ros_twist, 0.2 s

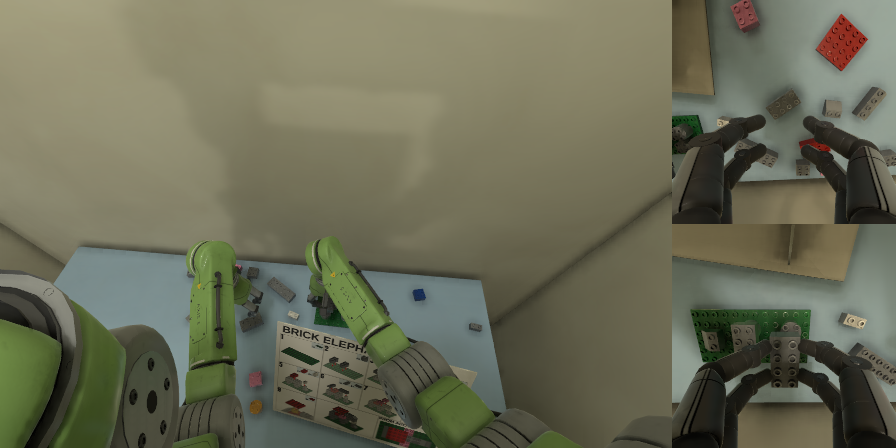R 429 91 82, -1 -1 -100, -9 100 -1, 25, tips 18 -19 146, 18 22 146, -18 21 146, -18 -20 146. L 357 315 126, 0 0 -100, 1 100 0, 39, tips 18 28 147, 18 -28 146, -18 -27 147, -18 28 146. Base. Camera 104 15 929, 57 10 -81, 17 -99 0

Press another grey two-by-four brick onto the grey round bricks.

right_twist: {linear: {x: -0.013, y: 0.036, z: -0.027}, angular: {x: 0.00, y: -0.02, z: -0.02}}
right_gripper: {position: 0.010}
right_thumb: {thumb_x: 0.000, thumb_y: 0.000, thumb_z: 0.000}
right_index: {index_x: 0.000, index_y: 0.000, index_z: 0.000}
right_middle: {middle_x: 0.000, middle_y: 0.000, middle_z: 0.000}
right_ring: {ring_x: 0.000, ring_y: 0.000, ring_z: 0.000}
left_twist: {linear: {x: 0.000, y: 0.002, z: -0.001}, angular: {x: 0.00, y: 0.00, z: 0.00}}
left_gripper: {position: 0.039}
left_thumb: {thumb_x: 0.000, thumb_y: 0.000, thumb_z: 0.000}
left_index: {index_x: 0.000, index_y: 0.000, index_z: 0.000}
left_middle: {middle_x: 0.000, middle_y: 0.000, middle_z: 0.000}
left_ring: {ring_x: 0.000, ring_y: 0.000, ring_z: 0.000}
cmd_vel: {linear: {x: 0.000, y: 0.000}, angular: {z: 0.00}}
